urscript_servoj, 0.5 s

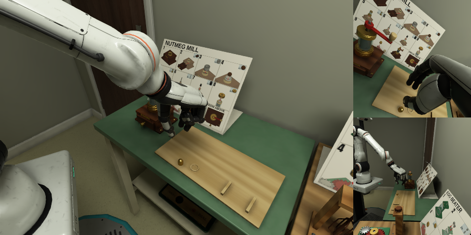R joints 5 -9 135 29 28 -59, 518 35 131, 0 1 -100, 95 31 0, 30, tips 21 41 177, 33 92 179, 9 92 178, -14 57 94, -30 55 85. Torso joints 453. Base. Camera 330 -362 513, 33 72 -61, 90 -43 -2
servoj([0.0850, -0.1630, 2.3543, 0.5124, 0.4806, -1.0329])
rq_move(199)
set_thumb([0.021, 0.041, 0.177])
set_index([0.033, 0.092, 0.179])
set_middle([0.009, 0.092, 0.178])
set_ring([-0.014, 0.057, 0.094])
set_little([-0.030, 0.055, 0.085])
set_torso([0.453])
set_base([0.000, 0.000, 0.0000])

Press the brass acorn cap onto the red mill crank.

servoj([0.2530, -0.0109, 2.3802, 0.8822, 0.5847, -1.7774])
set_thumb([0.021, 0.040, 0.177])
set_middle([0.009, 0.092, 0.177])
